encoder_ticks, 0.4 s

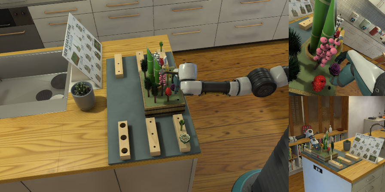R joints 60 -2 38 -38 -92 93, 649 -322 127, 13 0 -99, -4 -100 0, 55, tips 15 12 124, 24 82 126, 6 82 125, -10 40 66, -22 39 59. Torso joints 448. Base. Camera 773 577 1054, 3 -67 -74, -100 2 -6
2725,2029,2479,1612,1001,3108,55,15,12,124,24,82,126,6,82,125,-10,40,66,-22,39,59,448,0,0,2048

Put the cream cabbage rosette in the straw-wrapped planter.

2677,2026,2657,1613,935,2981,59,15,10,124,24,84,126,6,83,125,-10,40,66,-21,39,59,448,0,0,2048
